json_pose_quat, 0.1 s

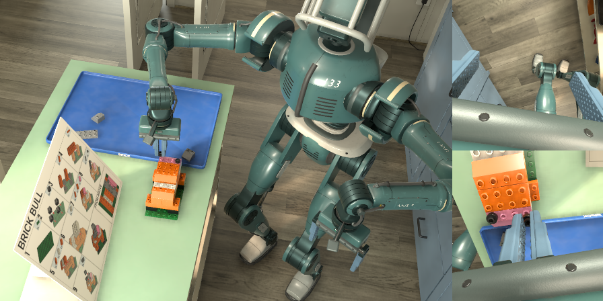R 468 -241 144, 0 -1 -100, 64 -77 1, 8. L 441 329 220, 0 0 -100, 0 -100 0, 110. Base. Camera 1202 553 1335, -54 -41 -74, -67 74 8
{"right": {"position": [0.468, -0.241, 0.144], "rotation": [0.005, 0.941, 0.338, -0.002], "gripper": 0.008}, "left": {"position": [0.441, 0.329, 0.220], "rotation": [0.000, 1.000, 0.001, 0.000], "gripper": 0.110}, "base": [0.000, 0.000, 0.000]}

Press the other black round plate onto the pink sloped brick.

{"right": {"position": [0.468, -0.240, 0.137], "rotation": [0.005, 0.951, 0.309, -0.002], "gripper": 0.000}}
